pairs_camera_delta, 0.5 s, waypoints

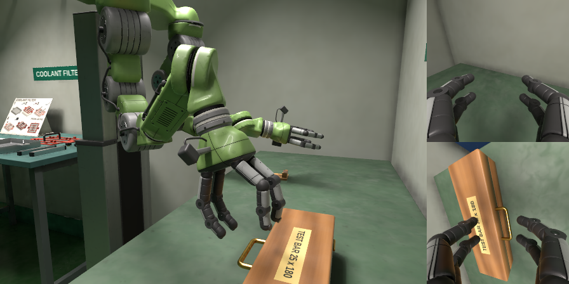R 51 123 457, 32 94 -9, -75 31 58, 66, tips 18 -41 147, 18 40 147, -18 41 147, -18 -41 147. L 344 -10 1020, 98 20 2, -1 17 -99, 80, tips 18 48 147, 18 -48 147, -18 -48 147, -18 48 147. Base. Camera 311, 0 -99 -17

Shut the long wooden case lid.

R: position x=-2 y=-54 z=-9 rotation rx=+1.6 ry=-0.5 rz=+3.0 grip=+6 thumb thumb_x=+0 thumb_y=-2 thumb_z=+0 index index_x=+0 index_y=+4 index_z=+0 middle middle_x=+0 middle_y=+3 middle_z=+0 ring ring_x=+0 ring_y=-3 ring_z=+0 | L: position x=+0 y=+0 z=+0 rotation rx=-0.1 ry=+0.0 rz=+0.0 grip=+1 thumb thumb_x=+0 thumb_y=+0 thumb_z=+0 index index_x=+0 index_y=+0 index_z=+0 middle middle_x=+0 middle_y=+0 middle_z=+0 ring ring_x=+0 ring_y=-1 ring_z=+0
